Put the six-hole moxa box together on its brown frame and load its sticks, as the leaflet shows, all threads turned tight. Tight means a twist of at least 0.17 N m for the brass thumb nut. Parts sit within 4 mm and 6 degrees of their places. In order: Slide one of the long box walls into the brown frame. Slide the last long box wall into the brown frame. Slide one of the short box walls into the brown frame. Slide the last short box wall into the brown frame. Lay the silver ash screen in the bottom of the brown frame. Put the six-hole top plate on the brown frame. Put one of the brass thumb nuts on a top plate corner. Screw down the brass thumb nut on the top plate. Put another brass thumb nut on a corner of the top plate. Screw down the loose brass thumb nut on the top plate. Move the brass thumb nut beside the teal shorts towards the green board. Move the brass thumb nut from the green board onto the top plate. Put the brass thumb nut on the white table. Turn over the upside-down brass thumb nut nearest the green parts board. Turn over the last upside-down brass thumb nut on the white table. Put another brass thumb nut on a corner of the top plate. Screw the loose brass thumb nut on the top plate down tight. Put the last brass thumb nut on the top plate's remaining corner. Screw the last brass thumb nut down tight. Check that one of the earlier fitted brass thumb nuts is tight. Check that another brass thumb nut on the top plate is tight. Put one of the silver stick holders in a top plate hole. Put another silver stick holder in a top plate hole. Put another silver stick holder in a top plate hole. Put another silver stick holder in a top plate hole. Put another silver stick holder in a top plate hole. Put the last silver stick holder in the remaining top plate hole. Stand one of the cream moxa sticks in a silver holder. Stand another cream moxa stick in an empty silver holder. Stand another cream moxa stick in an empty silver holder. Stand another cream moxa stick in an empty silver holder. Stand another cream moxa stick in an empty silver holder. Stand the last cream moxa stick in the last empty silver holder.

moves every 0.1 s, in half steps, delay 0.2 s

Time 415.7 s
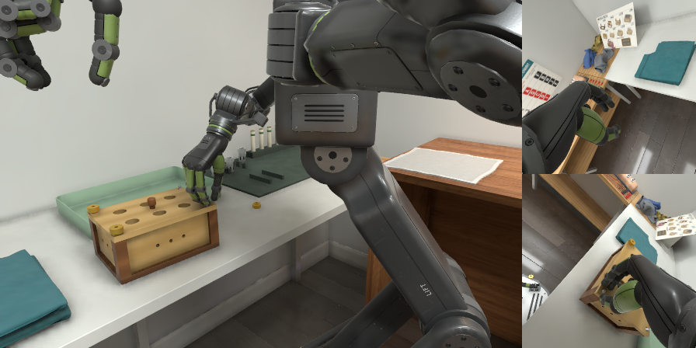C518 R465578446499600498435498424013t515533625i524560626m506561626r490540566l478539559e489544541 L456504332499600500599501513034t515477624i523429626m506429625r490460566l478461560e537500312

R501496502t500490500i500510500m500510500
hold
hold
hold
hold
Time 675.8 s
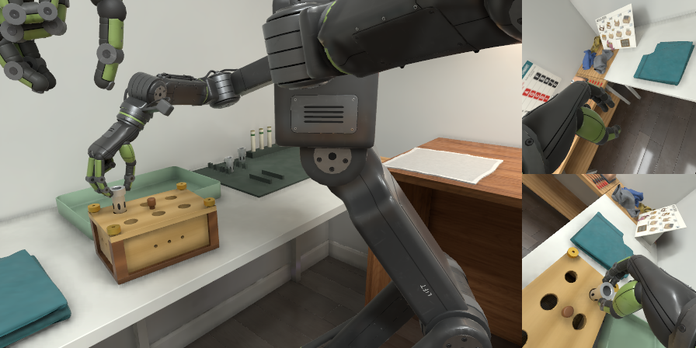C518 R417568440498600499428498431027t515525624i524566625m506567625r490543556l478541551e469529526 L456505333498600500599502511034t515478625i524429625m506429625r490460566l479461559e548489317

hold
R501518502
R501538502
R503540501
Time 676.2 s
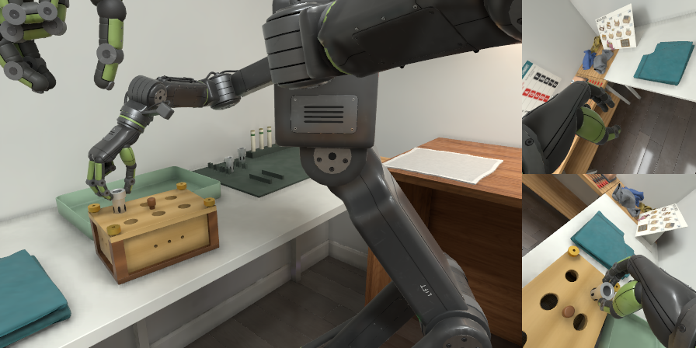C518 R417570440498600499428498431027t515525624i524566625m506567625r490543556l478541551e469530526 L456505333498600500599502511034t515478625i524429625m506429625r490460566l479461559e548489317

R503530501
R501514502
hold
Rt502513498
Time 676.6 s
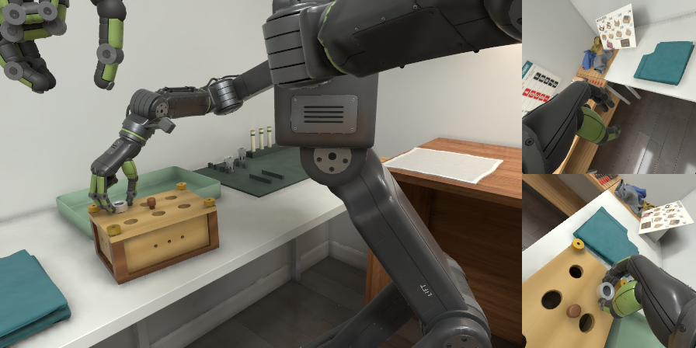C518 R417578440498600499428498431027t515525624i524566625m506567625r490543556l478541551e471534525 L456505333498600500599502511034t515478625i524429625m506429625r490460566l479461559e548489317

hold
Rt502510498i499495499m500495498
R501500502t500503499i500498499m500498499
R501498502t500499500i500501500m500501500
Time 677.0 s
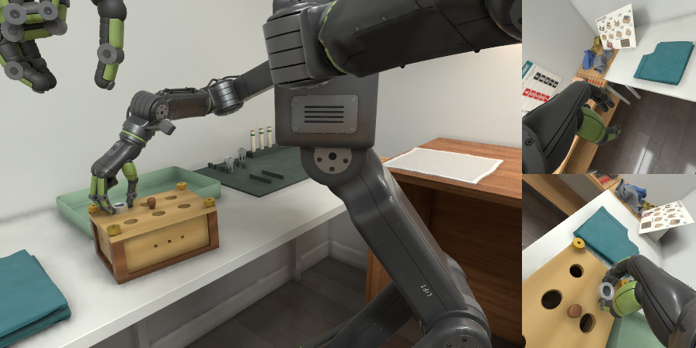C518 R417578440498600499428498431027t515525625i524566625m506567625r490543556l478541551e471534525 L457505333498600500599502511034t515478625i524429625m506429625r490460566l479461559e548489317

Rt500497500i500503500m500503500
Rt500495500i500505500m500505500
Rt500493500i500508500m500509500r500498503l500499501
Rt500495500i500506500m500506500r500497504l500498505
Rr500498507l500499504
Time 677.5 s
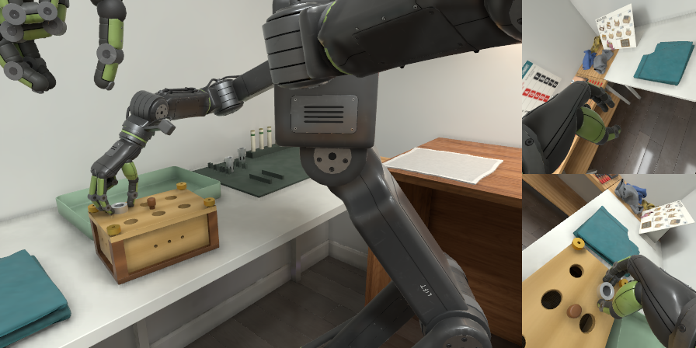C518 R417578440498600499428498431033t515521624i524570625m506570625r490543556l478541551e471534525 L456505333498600500599502511034t515478625i524429625m506429625r490460566l479461559e548489317

R502494504i500502500m500502500l500499503
R506476513r500500504l501500502
R511460530m500501500
R521466561500502500500r500500502l500500502e522478554
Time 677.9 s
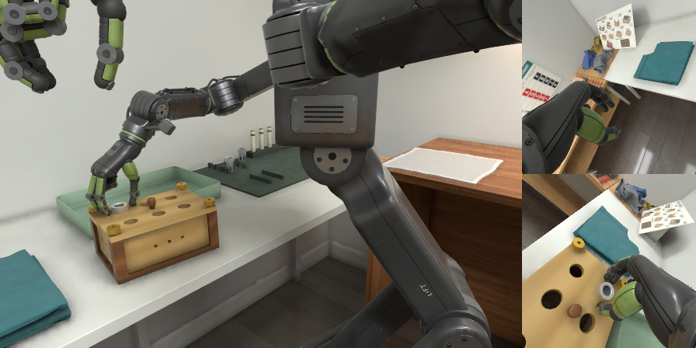C518 R417577440498600499428498431044t515517624i524576625m506576625r490540563l478540556e471534525 L456505333498600500599502511034t515478625i524429625m506429625r490460566l479461559e548489317

R531480590500504500500l500500502e541482575
R535488603500504500500e558488585
R537496602499504498500e564490580
R536498600499504498500l501500501e568484576
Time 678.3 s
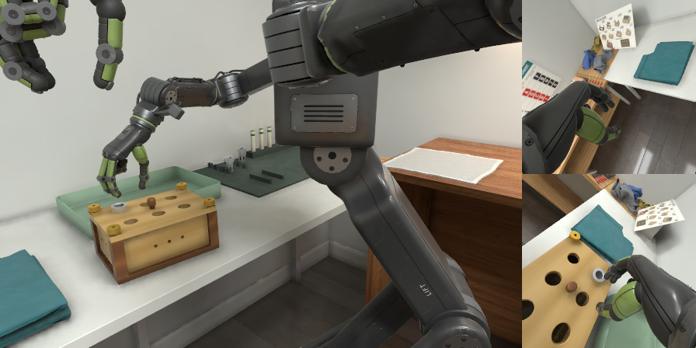C518 R421571452497600499427497432046t515516624i524577625m506577625r490540565l478539558e476530537 L456505333498600500599502511034t515478625i524429625m506429625r490460566l479461559e548489317

R536500600499504498500
R535502603499504498500 L500498500
R535504603502504499500
R535504603502504499500
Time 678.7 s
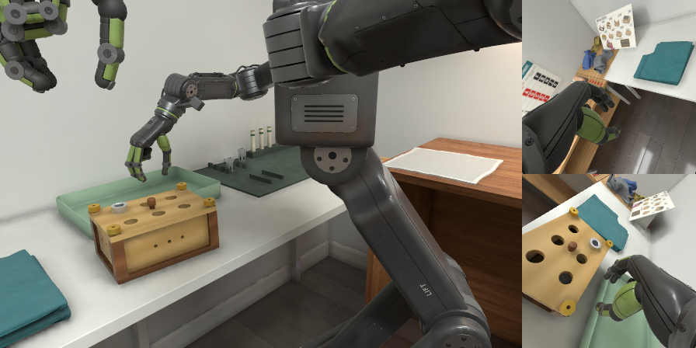C518 R429570474497600499425497434046t515516624i524577625m506577625r490540566l479539559e492527554 L457505333498600500599502511034t515478625i524429625m506429625r490460566l479461559e548489317

R536506600499504498500
R534506601499504498500
R533506600499504498500
R534508601500504500500
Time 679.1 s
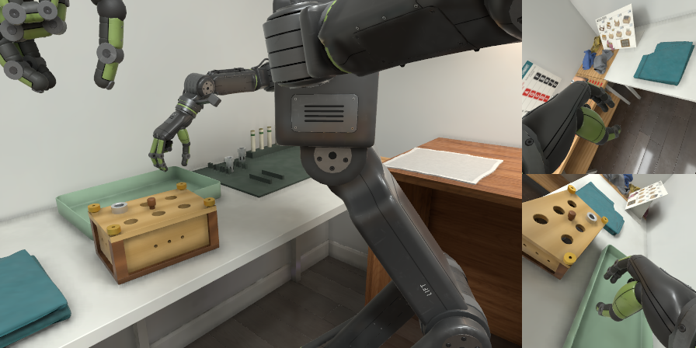C518 R436572497497600499423497437046t515516624i524577625m506577625r490540566l479539559e511522566 L456505333498600500599502511034t515478625i524429625m506429625r490460566l479461559e548489317

R534508601500504500500
R534510601499504498500
R534510601499504498500
R534510601502504499500
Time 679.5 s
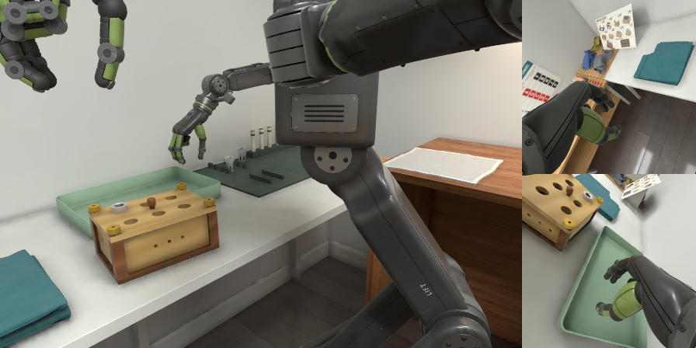C518 R444573519497600499421497439046t515516624i524577625m506577625r490540566l479539559e529515571 L457505333498600500599502511034t515478625i524429625m506429625r490460566l479461559e548489317

R533512600502504499500
R532514602500504500500
R531514600499504498500
R533516600
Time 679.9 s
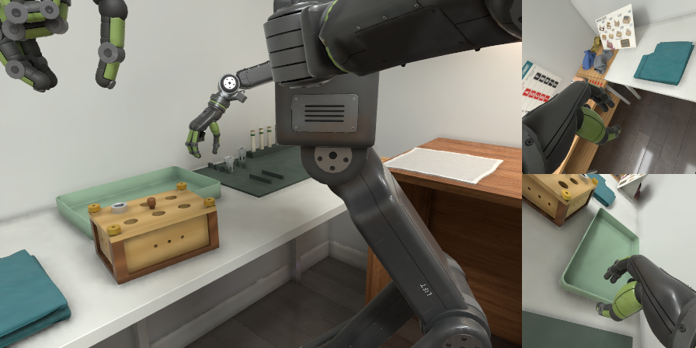C518 R451576542497600500418498442046t515516624i524577625m506577625r490540566l479539559e541508572 L457505333498600500599502511034t515478625i524429625m506429625r490460566l479461559e548489317

R532518598502504499500
R532520598502504499500
R532524591500504500500
R525528573
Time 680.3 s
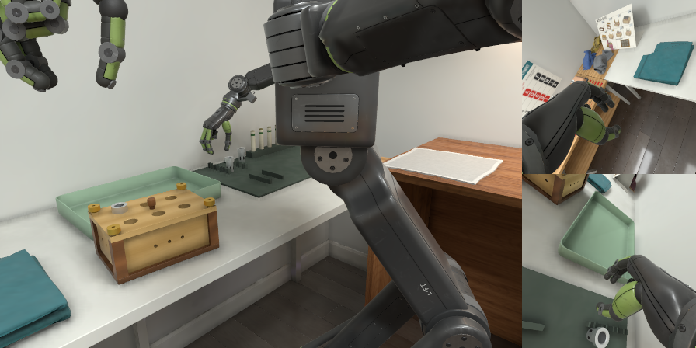C518 R458580565498600500417498445046t515516624i524577625m506577625r490540566l479539559e547505572 L457505333498600500599502511034t515478625i524429625m506429625r490460566l479461559e548489317

R516528550
R508516525
hold
hold
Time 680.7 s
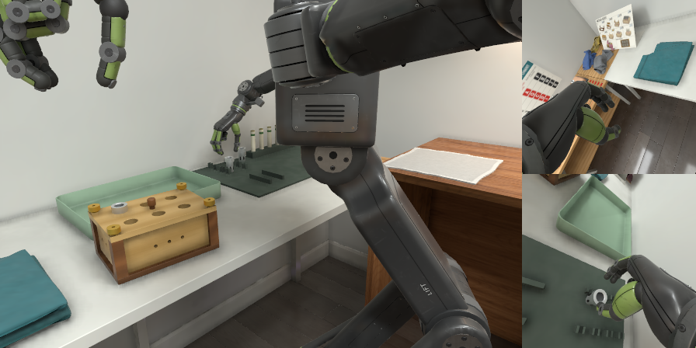C518 R464586582498600500416498447046t515516624i524577625m506577625r490540566l479539559e546507572 L457504333498600500599502511034t515478625i524429625m506429625r490460566l479461559e548489317

hold
hold
hold
R497500499
